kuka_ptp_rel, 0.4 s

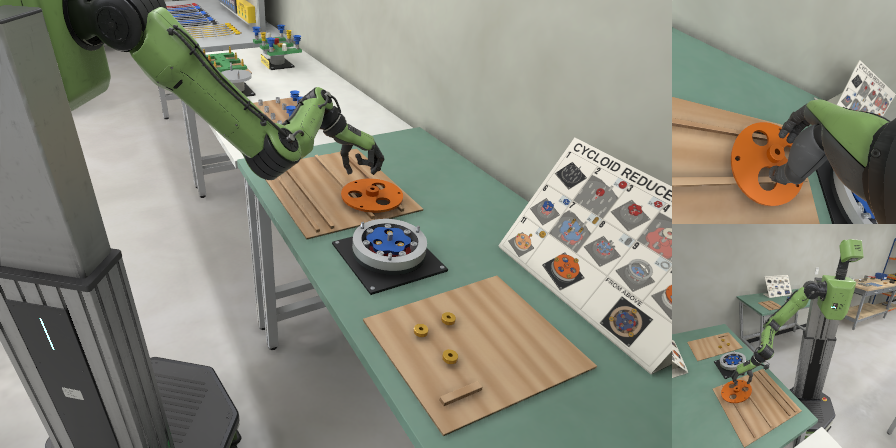R joints 3 42 90 -84 80, 440 -534 933, 4 -10 -99, 19 -98 10, 48, tips 15 15 124, 23 78 125, 6 78 125, -10 40 66. Torso joints 831. Base. Camera -751 -687 1570, 81 15 -56, 19 -98 2

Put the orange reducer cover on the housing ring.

PTP_REL {A1 8.19, A2 -1.56, A3 -13.56, A4 -4.09, A5 4.62}
GRIP(47.1)
